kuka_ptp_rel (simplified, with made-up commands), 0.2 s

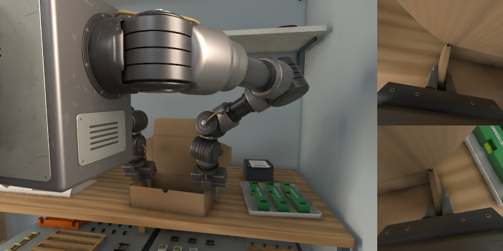R joints 89 35 -122 112 -51 -39 -19, 536 -248 30, 47 -1 -88, -2 -100 0, 9. L joints 90 -4 -122 93 -61 -27 6, 541 11 30, 44 0 -90, -1 -100 0, 11. Torso joints 776. Base. Camera -276 -411 365, 95 29 -10, 29 -96 0

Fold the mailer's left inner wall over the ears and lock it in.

R: PTP_REL {A1 0.00, A2 0.03, A3 0.01, A4 -0.04, A5 0.04, A6 0.05, A7 -0.07}
R: GRIP(7.2)
L: PTP_REL {A1 -0.29, A2 -0.05, A3 -0.20, A4 -0.23, A5 0.30, A6 -0.30, A7 -0.34}
L: GRIP(21.0)
